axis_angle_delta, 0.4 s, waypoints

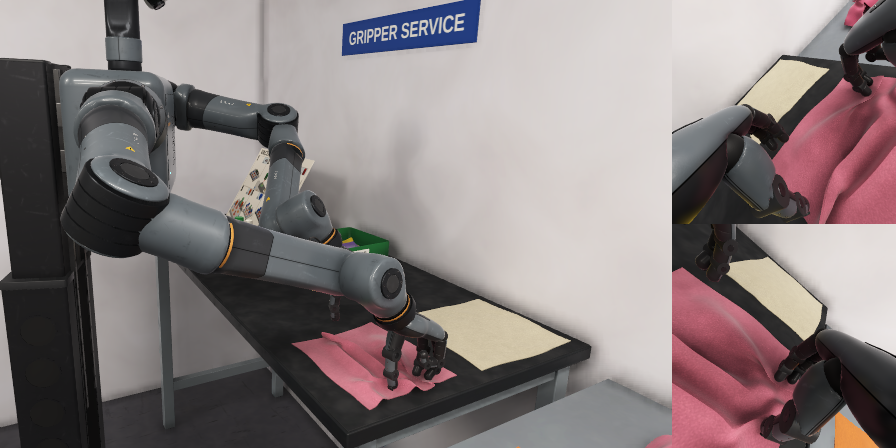R 524 -380 17, 2 2 -100, 94 34 3, 48, tips 16 5 123, 25 65 125, 6 74 125, -13 41 67. L 475 -214 59, 2 -1 -100, -100 -4 -2, 71, tips 17 -3 123, 28 -90 125, 6 -91 125, -13 -40 67. Base. Camera 203 -1086 452, 24 94 -24, 97 -24 4

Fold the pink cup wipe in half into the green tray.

right position: -0.2 -0.1 -0.4; rotation: 0.07 0.99 -0.12 0.6; gripper: 1.0; thumb: 0.2 3.1 -0.4; index: -0.1 -1.6 -0.5; middle: 0.0 -1.3 -0.5; ring: 0.0 0.0 -0.2
left position: 0.0 -0.1 0.0; gripper: 7.2; thumb: 0.0 0.0 0.0; index: 0.0 0.0 0.0; middle: 0.0 -0.1 -0.1; ring: 0.0 0.0 0.0
base: 0.0 0.0 0.0
